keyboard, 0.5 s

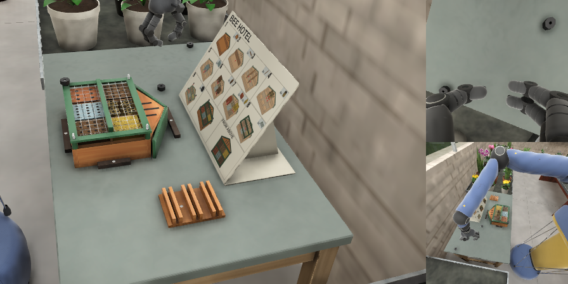R -117 678 1455, -2 100 0, -76 -2 -65, 36, tips 0 -30 159, 15 29 160, -15 28 160. Base. Camera 754, 4 60 80, 100 -7 0

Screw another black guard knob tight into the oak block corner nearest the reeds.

> d69 f20 w95 q37
